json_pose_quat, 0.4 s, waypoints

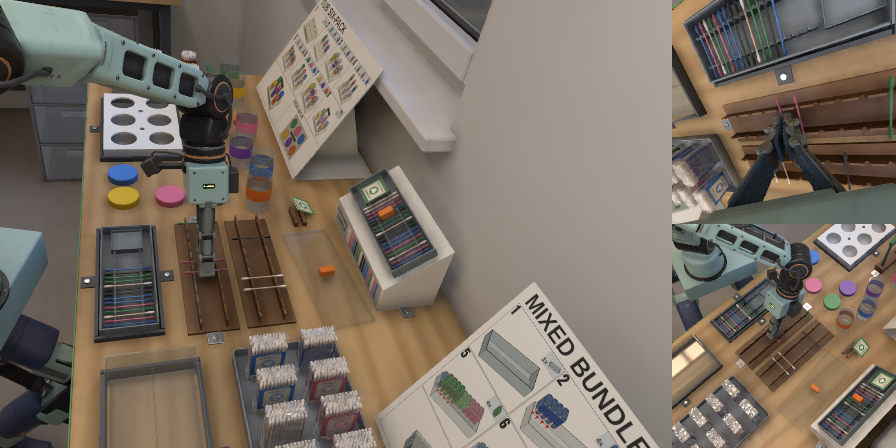R 395 83 30, 9 -32 -94, -25 91 -33, 0. Camera 480 -592 701, 13 77 -63, 98 -2 18
{"arm": {"position": [0.395, 0.083, 0.030], "rotation": [0.025, -0.135, 0.977, -0.166], "gripper": 0.000}}

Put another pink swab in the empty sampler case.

{"arm": {"position": [0.394, 0.083, 0.045]}}
